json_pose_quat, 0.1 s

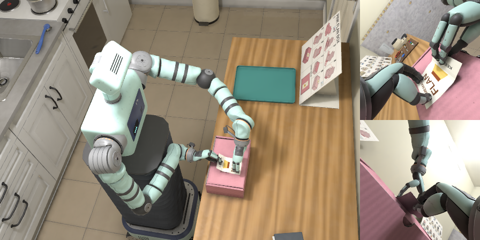R 417 -37 966, 83 -18 -52, 53 -2 85, 0, tips 14 36 103, 18 42 105, 5 44 104. L 495 -35 955, -1 -1 -100, 3 100 -1, 36, tips 12 -16 104, 18 -64 106, 4 -64 105. Base. Camera 601 -829 2454, -22 54 -81, 97 20 -13
{"right": {"position": [0.417, -0.037, 0.966], "rotation": [0.392, 0.653, 0.579, 0.290], "gripper": 0.000, "thumb": [0.014, 0.036, 0.103], "index": [0.018, 0.042, 0.105], "middle": [0.005, 0.044, 0.104]}, "left": {"position": [0.495, -0.035, 0.955], "rotation": [0.003, -0.014, -1.000, 0.004], "gripper": 0.036, "thumb": [0.012, -0.016, 0.104], "index": [0.018, -0.064, 0.106], "middle": [0.004, -0.064, 0.105]}, "base": [0.000, 0.000, 0.000]}

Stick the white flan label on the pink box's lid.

{"right": {"position": [0.418, -0.037, 0.966], "rotation": [0.392, 0.653, 0.580, 0.289], "thumb": [0.017, 0.052, 0.096], "index": [0.017, 0.031, 0.100], "middle": [0.004, 0.037, 0.100]}, "left": {"position": [0.495, -0.034, 0.947], "rotation": [0.005, -0.013, -1.000, 0.001], "thumb": [0.012, -0.015, 0.105]}}
